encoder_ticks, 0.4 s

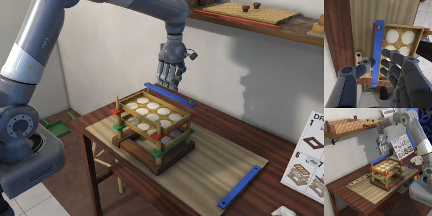R joints 1 27 -16 84 -16 82 138, 637 -127 306, 1 0 -100, -100 0 -1, 14, tips 0 -19 176, 30 18 178, 0 18 178, -30 18 178. Torso joints 751. Camera -133 -742 786, 64 56 -52, 66 -75 2
2056,2357,1862,3009,1871,2980,3623,14,0,-19,176,30,18,178,0,18,178,-30,18,178,751

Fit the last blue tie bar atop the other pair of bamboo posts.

2182,2388,1900,2970,1854,2987,3371,15,0,-19,176,30,17,178,0,19,178,-30,18,178,752
